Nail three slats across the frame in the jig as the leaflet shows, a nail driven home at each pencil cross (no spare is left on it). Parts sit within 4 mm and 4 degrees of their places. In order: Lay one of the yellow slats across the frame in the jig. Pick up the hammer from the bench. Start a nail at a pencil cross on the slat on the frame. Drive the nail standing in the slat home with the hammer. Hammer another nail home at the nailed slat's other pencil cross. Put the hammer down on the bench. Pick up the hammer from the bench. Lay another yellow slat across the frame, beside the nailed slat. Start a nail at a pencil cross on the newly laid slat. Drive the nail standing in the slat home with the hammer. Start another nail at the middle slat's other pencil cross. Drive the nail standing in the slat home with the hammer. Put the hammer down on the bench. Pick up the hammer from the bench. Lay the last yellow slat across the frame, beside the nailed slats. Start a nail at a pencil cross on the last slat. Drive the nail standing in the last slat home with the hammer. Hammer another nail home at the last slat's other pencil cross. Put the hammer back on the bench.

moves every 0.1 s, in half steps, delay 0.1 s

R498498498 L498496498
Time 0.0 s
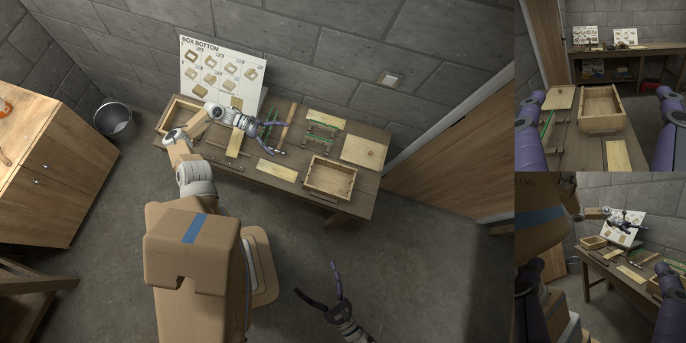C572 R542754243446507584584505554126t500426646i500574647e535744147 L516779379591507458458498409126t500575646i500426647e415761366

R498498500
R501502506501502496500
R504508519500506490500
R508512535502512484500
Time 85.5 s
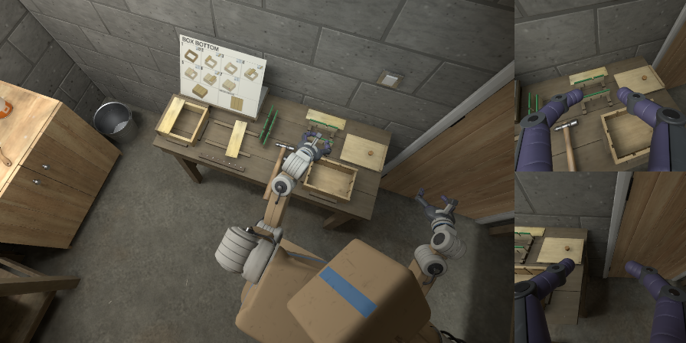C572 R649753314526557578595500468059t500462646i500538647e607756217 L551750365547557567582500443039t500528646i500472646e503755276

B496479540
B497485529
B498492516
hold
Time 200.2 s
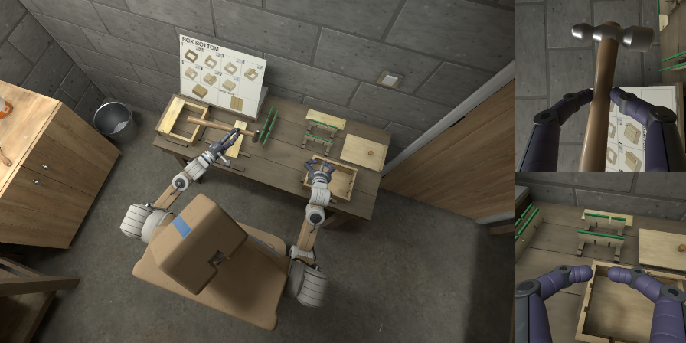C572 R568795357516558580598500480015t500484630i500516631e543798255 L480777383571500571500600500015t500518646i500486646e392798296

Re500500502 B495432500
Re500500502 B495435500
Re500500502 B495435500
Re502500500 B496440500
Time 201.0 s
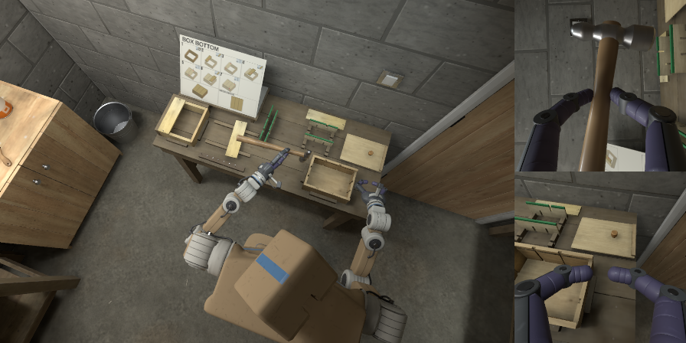C572 R615795336516558580598500480015t500484630i500516631e587798236 L527777362571500571500600500015t500518646i500486646e436798277

Re502500500 B497457500
Re500500502 B497460500
Re500500502 B497464499
Re502500500 B498469499
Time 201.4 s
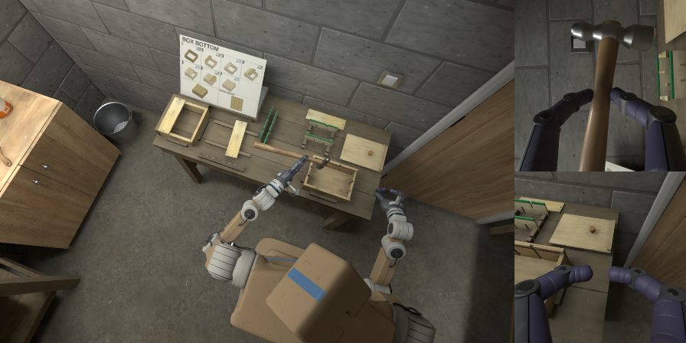C572 R632795329516558580598500480015t500484630i500516631e605798228 L544777355571500571500600500015t500518646i500486646e454798269

Re502500500 B499474500
Re500500502 B499478501
Re500500502 B499483500
Re502500500 B499487500
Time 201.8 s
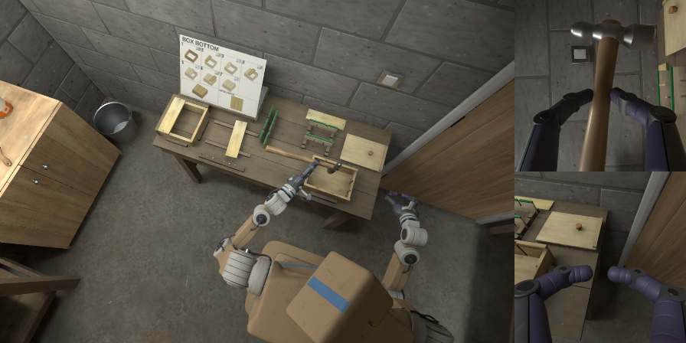C572 R642795324516558580598500480015t500484630i500516631e616798223 L554777351571500571500600500015t500518646i500486646e465798264

Re502500500 B499493500
Re502500500
Re500500502
Re500500502
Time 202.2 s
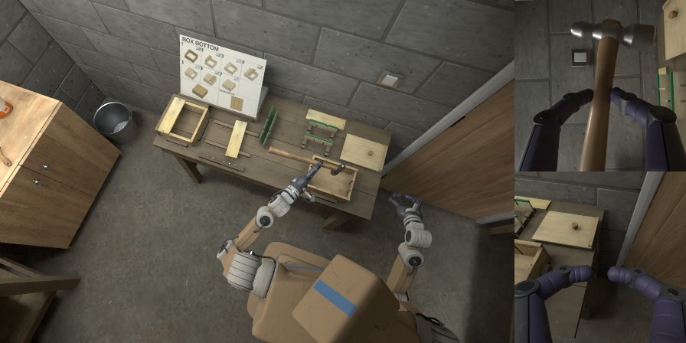C572 R644795323516558580598500480015t500484630i500516631e619798221 L556777349571500571500600500015t500518646i500486646e468798263

Re502500502
Re502500500
Re500500500
Re500500502
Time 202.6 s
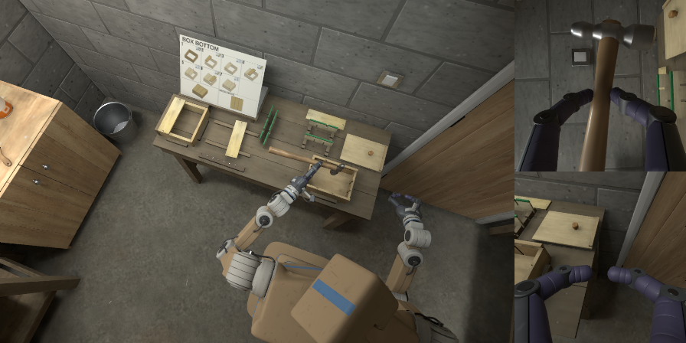C572 R644795323516558580598500480015t500484630i500516631e619798221 L556777349571500571500600500015t500518646i500486646e468798263

Re500500502
Re500500502
Re502500502
hold
hold
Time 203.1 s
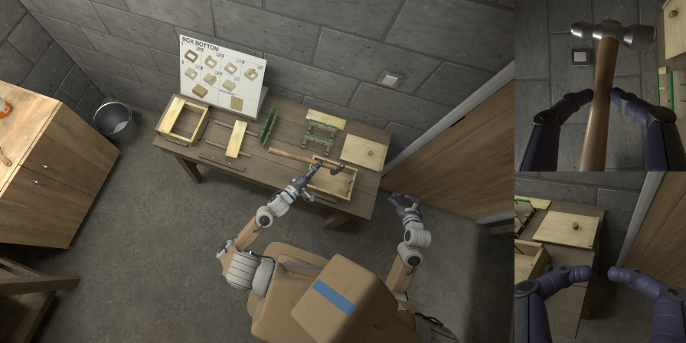C572 R644795323516558580598500480015t500484630i500516631e619798221 L556777349571500571500600500015t500518646i500486646e468798263

hold
Le476486525
Le452472548
Le450466556
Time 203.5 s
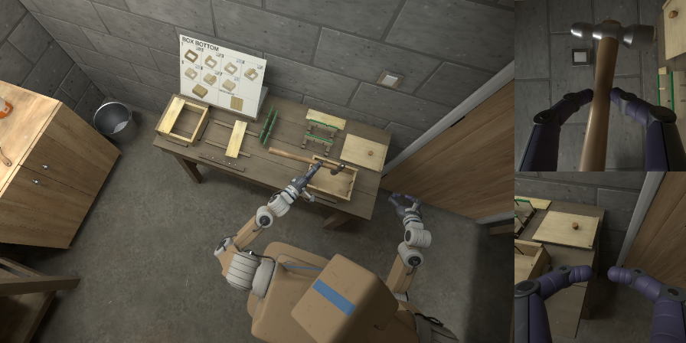C572 R644794323516558580598500480015t500484630i500516631e619798221 L556777349571500571500600500015t500518646i500486646e466797265

L500496498e458464556
Le465460556
Le471460553
Le475458554
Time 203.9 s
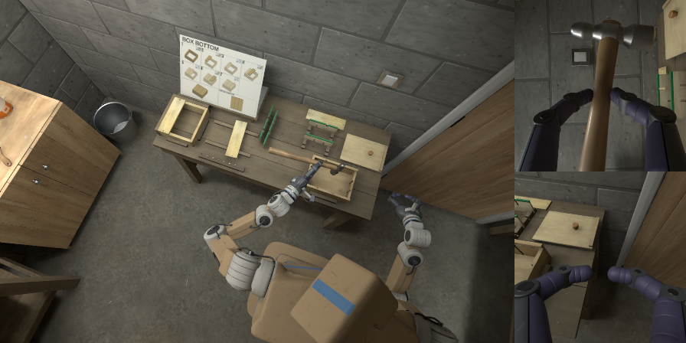C572 R644794323516558580598500480015t500484630i500516631e619798221 L556777349571500571500600500015t500518646i500486646e456789276

L501496496e482458551
Le488458551
Le493458548
L495500503498498498500e497464538
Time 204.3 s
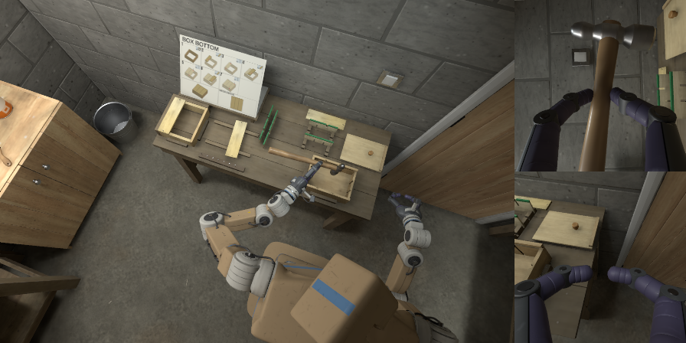C572 R644795323516558580598500480015t500484630i500516631e619798221 L556777349571500571500600500015t500518646i500486646e452780287

L471518520493486494500e499486514
L448536539490474491500e502510492
L440544548488470489500
L437544549487468487500
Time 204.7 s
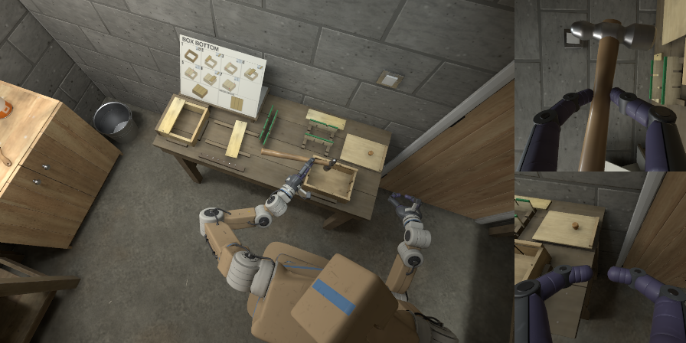C572 R644795323516558580598500480015t500484630i500516631e619798221 L548783356561501579504600495015t500518646i500486646e451776291

L437544549487468487500
L440544548486468489500
L437546549486468489500
L440546548486468489500
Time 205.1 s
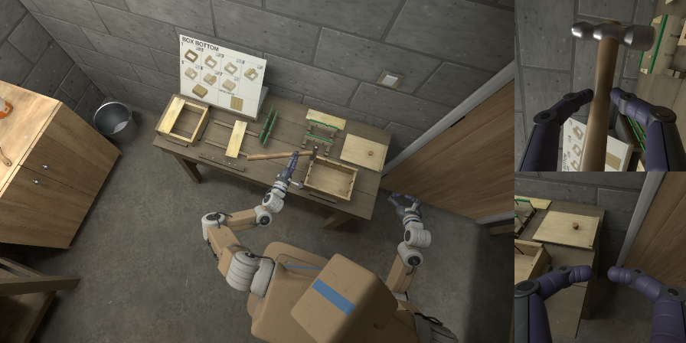C572 R644794323516558580598500480015t500484630i500516631e619798221 L534794368541506591515598487015t500518646i500486646e453781287

L447546543486468489500e529516498
L457546537486468489500e541518501
L476536523488466489500e560528497
L498528508490464491500e581534494
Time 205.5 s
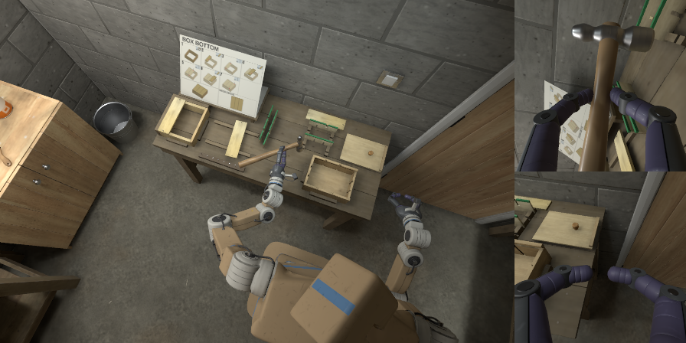C572 R644794323516558580598500480015t500484630i500516631e619798221 L522805378519513597527595482015t500518646i500486646e458784286

L513524497491464494500e598532494
L518524492491466494500
L521526490492466492500
L518526492492466492500
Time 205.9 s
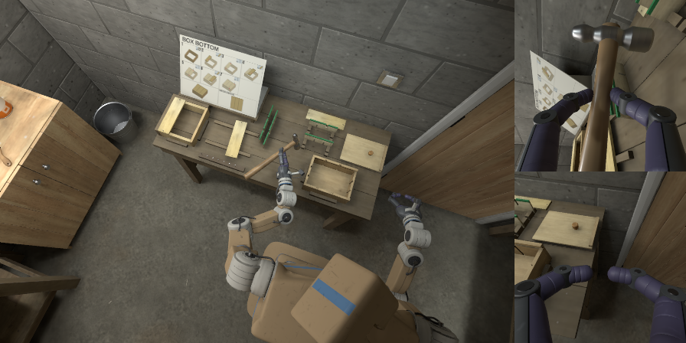C572 R644795323516558580598500480015t500484630i500516631e619798221 L523812378495519598536592484016t500518646i500486646e477791284

L516526493490468490500
L514526493489470487500
L510526494488472483500
L507526495486474478500
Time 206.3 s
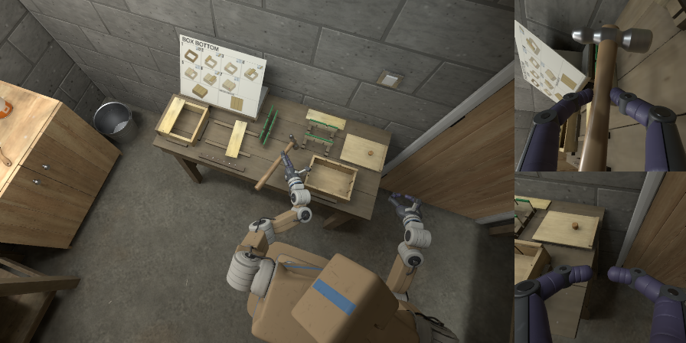C572 R644795323516558580598500480015t500484630i500516631e619798221 L525819377473528592547587487015t500518646i500486646e499791283

L504524499487476476500
L502526498487476476500
L500526498488476479500e545468517
L498524500489476477500e538468521
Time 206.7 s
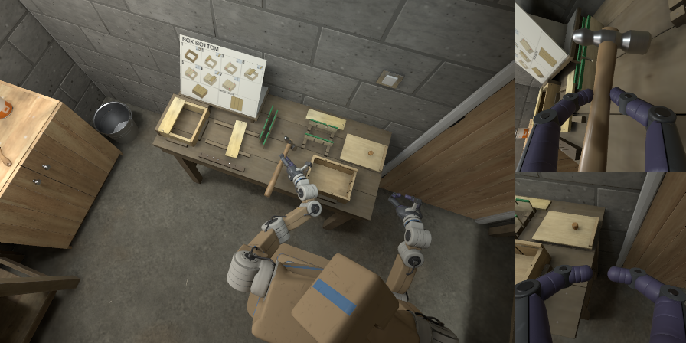C572 R644795323516558580598500480015t500484630i500516631e619798221 L526827377463543582563577489015t500518646i500486646e512786283

L496518501487482475500
L494516501486488472500
L490510500487494468500
L487506501487498466500
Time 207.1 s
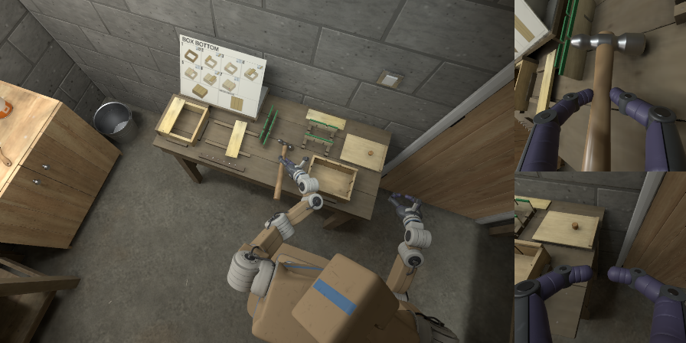C572 R644795323516558580598500480015t500484630i500516631e619798221 L525832377462558573577563491015t500518646i500486646e515782286

L487504501489500467500
L487504501489502467500
L487506503487502466500
L489506504489500467500
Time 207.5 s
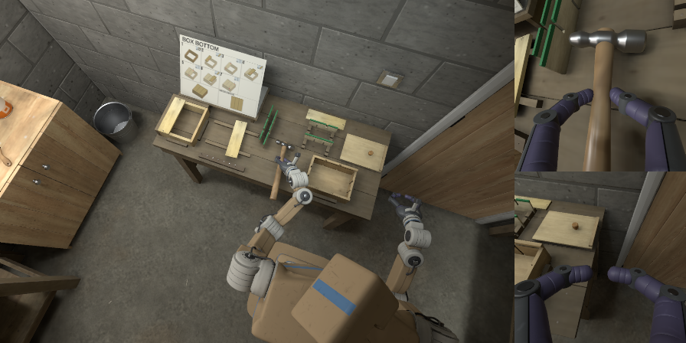C572 R644795323516558580598500480015t500484630i500516631e619798221 L523834378479572566591539486015t500518646i500486646e506788285

L489506502489500467500
L490508500489500467500
L490510500489500467500
L490512500489502469500
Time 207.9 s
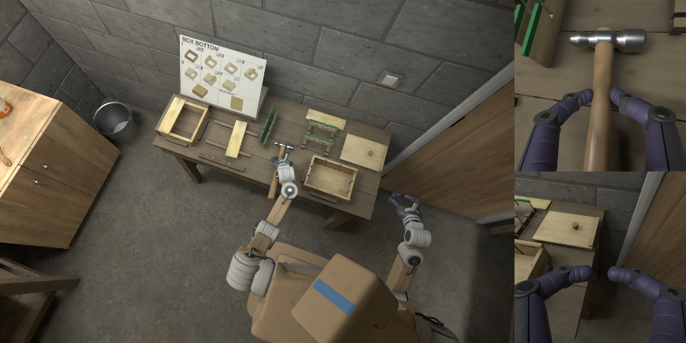C572 R644795323516558580598500480015t500484630i500516631e619798221 L521837378498580560598514484015t500518646i500486646e502791281

L492514500490502473500
L496516499493500478500
L498508500
L500500498498500498500
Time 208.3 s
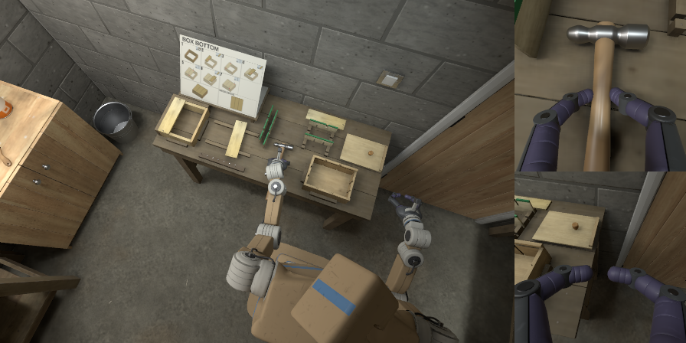C572 R644794323516558580598500480015t500484630i500516631e619798221 L520841379514583554598494484015t500518646i500486646e505791279

hold
L498498498
L498500498t500479491i500528485
Lt500494498i500509497
Lt500501500i500499500
Lt500503500i500497500
Lt500505500i500494500
